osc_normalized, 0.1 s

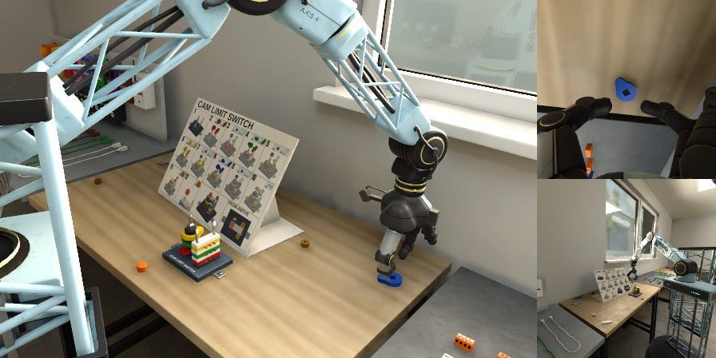R 41 -765 49, 0 0 -100, 47 -88 0, 44, tips 0 -35 158, 30 124 157, 0 32 160, -30 125 157. Camera -610 -166 636, 83 -37 -43, -39 -92 3

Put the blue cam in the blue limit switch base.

[0.008, 0.003, -0.027, 0.000, 0.000, 0.000, 0.43, 0.000, 0.000, 0.000, 0.000, 0.000, 0.000, 0.000, 0.000, 0.000, 0.000, 0.000, 0.000]
